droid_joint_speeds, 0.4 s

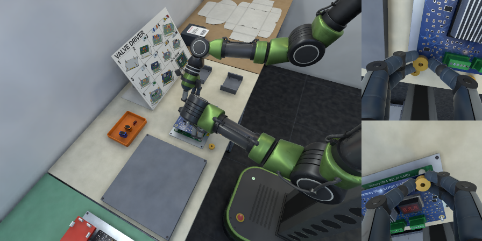R joints -11 16 70 38 -73 106, 566 -60 48, -1 -1 -100, -20 -98 1, 13, tips 0 -16 145, 12 13 146, -12 16 146. L joints -11 -1 92 38 -80 103, 456 83 48, 1 2 -100, 9 -100 -2, 14, tips 0 17 145, 12 -13 145, -12 -15 146. Torso joints 812. Base. Camera 283 507 766, 30 -50 -81, -88 -46 -5

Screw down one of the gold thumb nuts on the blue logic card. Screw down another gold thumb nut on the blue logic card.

[-0.21, -0.17, 0.23, -1.13, 0.69, 2.11, 1.00, 0.000, 0.000, 0.000, 0.000, 0.000, 0.000, 0.000, 0.000, 0.000, -0.08, 0.32, -0.38, -0.29, -1.00, -1.44, 1.00, 0.000, 0.000, 0.000, 0.000, 0.000, 0.000, 0.000, 0.000, 0.000, 0.000, 0.000, 0.000, 0.000]
